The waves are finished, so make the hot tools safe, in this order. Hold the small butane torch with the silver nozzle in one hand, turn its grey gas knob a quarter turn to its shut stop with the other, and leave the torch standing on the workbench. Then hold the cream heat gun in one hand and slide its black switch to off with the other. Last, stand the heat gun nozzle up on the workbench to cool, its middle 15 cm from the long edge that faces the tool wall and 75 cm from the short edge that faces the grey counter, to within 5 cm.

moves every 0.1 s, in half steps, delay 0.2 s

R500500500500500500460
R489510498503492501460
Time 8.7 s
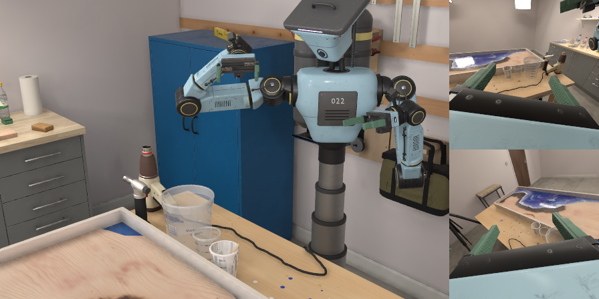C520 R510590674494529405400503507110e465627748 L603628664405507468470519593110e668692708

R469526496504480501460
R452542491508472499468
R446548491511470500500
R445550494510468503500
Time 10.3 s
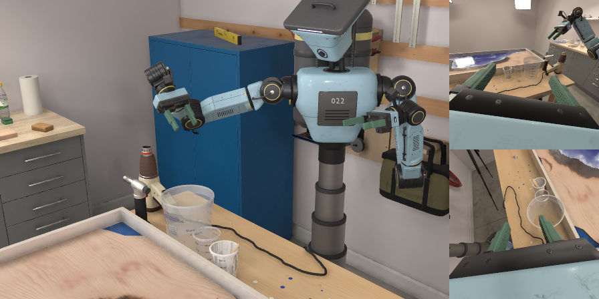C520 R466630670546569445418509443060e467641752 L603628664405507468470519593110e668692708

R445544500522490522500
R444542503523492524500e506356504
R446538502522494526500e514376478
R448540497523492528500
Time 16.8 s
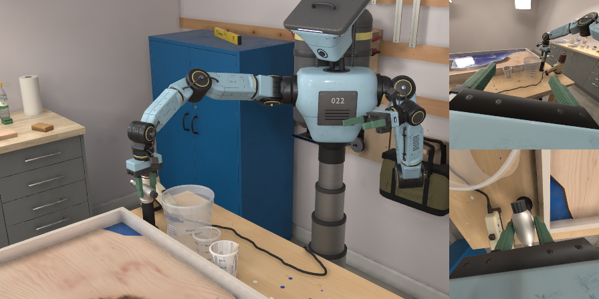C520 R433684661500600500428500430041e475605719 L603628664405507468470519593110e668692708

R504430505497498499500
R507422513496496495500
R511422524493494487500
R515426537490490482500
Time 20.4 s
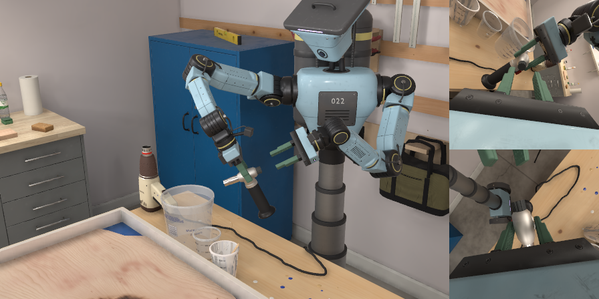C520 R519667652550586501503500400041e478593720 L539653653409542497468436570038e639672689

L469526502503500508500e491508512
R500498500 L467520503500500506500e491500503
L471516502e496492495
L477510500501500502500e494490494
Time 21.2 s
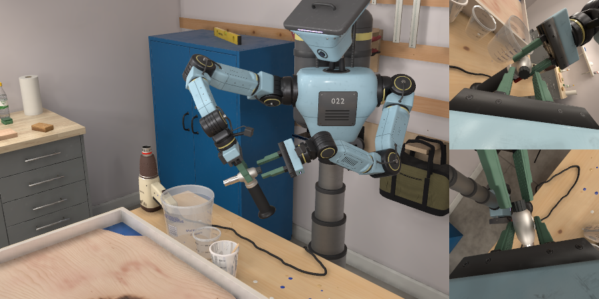C520 R519667652550586501503500400041e478593720 L528661653406535498474432568038e637671689

hold
hold
L500500500500500500462
hold
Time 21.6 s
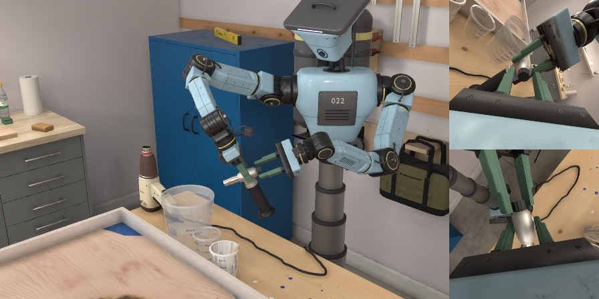C520 R519667652550586501503500400041e478592720 L526661653406535498474432568038e636671689

hold
hold
L501500502
hold
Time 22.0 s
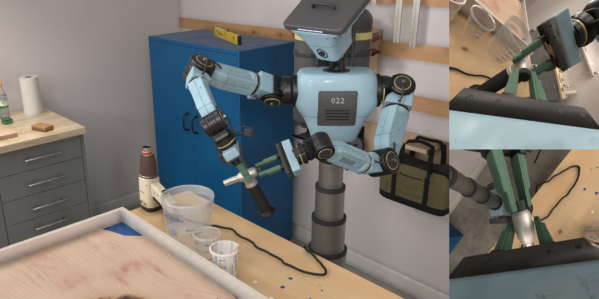C520 R519667652550586502503500400041e478592720 L526661653406535498474432568021e636671689

hold
L500500500478508499500
L500500500453518499500
L502500499432526499500
L502498499419532499500
L502498499413534499500
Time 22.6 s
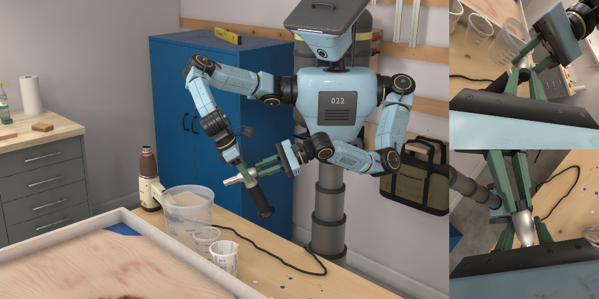C520 R519667652550586501503500400041e478593720 L526661653406534498478445581021e637670688

L500500500408534498500
L500500500408534498500e515484482
L502500499412534497500
L502500499425530497500
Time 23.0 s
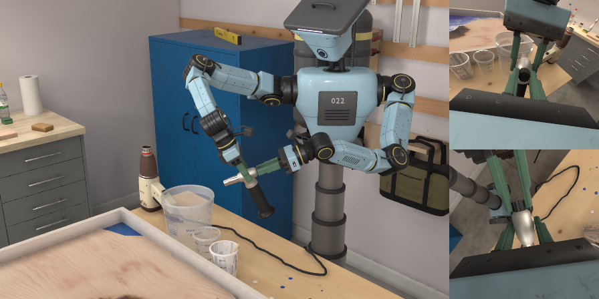C520 R519667652550586501503500400041e478592720 L526661653406534498500507600021e642666683

L502498499440524498500
L500500500457516498500
L500500500472510499500
L502500499487506498500
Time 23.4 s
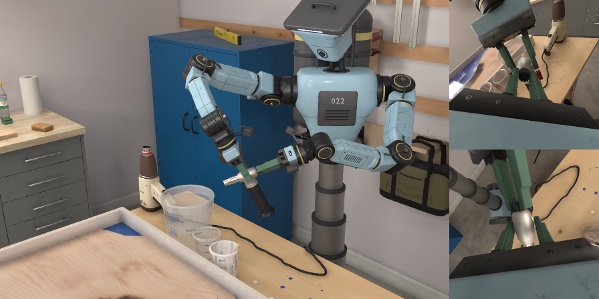C520 R519667652551586501502500400041e478593720 L526661653406534498520560578021e645662680

R501498502503498501500
hold
hold
R499500503 L500500500497502499510
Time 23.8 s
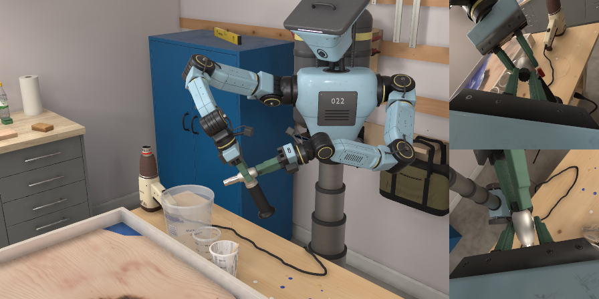C520 R519667652550586501502499400041e478593720 L526661653406534498524569569021e645661679

hold
hold
hold
L503498503
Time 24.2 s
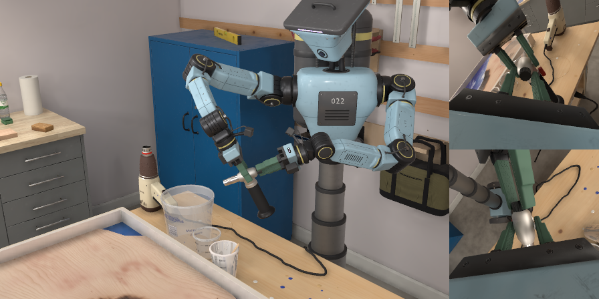C520 R519667652550587502503500400041e478592719 L526661653406535498524569568031e645661679

L522492503
L542486500
R502498499 L551484499506500498500
R496496501500502500500 L547484501511500496500
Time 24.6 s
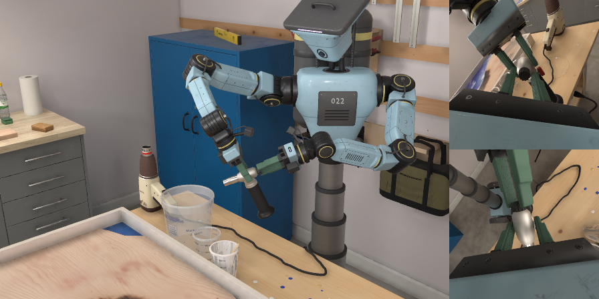C520 R519667652550587502503501400041e478592719 L528661653406535498524569568031e647661678

R469482515501508504500 L537488502519498493500
R444464533503516508500 L527496503526498491500
R428454542503520509500 L519500506532500489500
R422452544505520509500 L515502505533500486500
